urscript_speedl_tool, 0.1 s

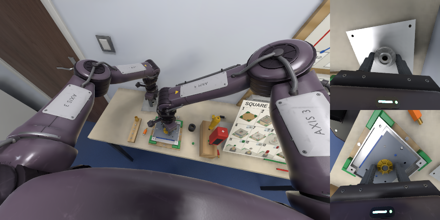R 11 590 282, 0 100 0, -54 0 84, 50. L -87 615 511, 0 100 0, 33 0 95, 55. Base. Camera 634, 0 81 58, 100 0 0

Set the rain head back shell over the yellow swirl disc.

speedl(in_tool([-0.045, -0.003, -0.098, 0.01, 0.00, 0.26]), a=5) # right
rq_move(139) # right
speedl(in_tool([-0.005, 0.002, -0.010, 0.00, 0.00, 0.00]), a=5) # left
rq_move(150) # left
set_base([0.000, 0.000, 0.00])
